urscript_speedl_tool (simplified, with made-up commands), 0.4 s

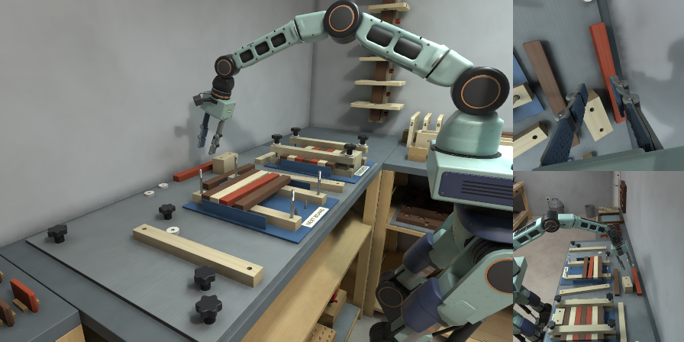R -170 273 1083, -30 94 19, -78 -35 51, 40. Base. Camera 401, 0 32 95, 100 0 0

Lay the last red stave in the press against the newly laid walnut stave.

speedl(in_tool([-0.040, 0.041, 0.109, -0.03, -0.01, -0.01]), a=5)
rq_move(181)
set_base([0.000, 0.000, 0.000])
